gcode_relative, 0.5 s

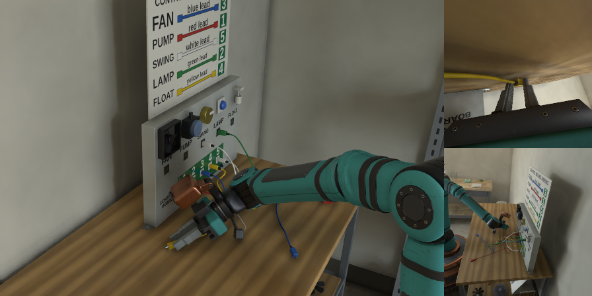R 716 9 16, 39 74 -55, -88 47 0, 21. Base. Camera -67 721 778, 61 -67 -43, -72 -69 4

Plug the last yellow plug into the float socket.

G91 G1 X0.5 Y-0.8 Z0.6 A0.0 B0.0 C0.0 S0.0
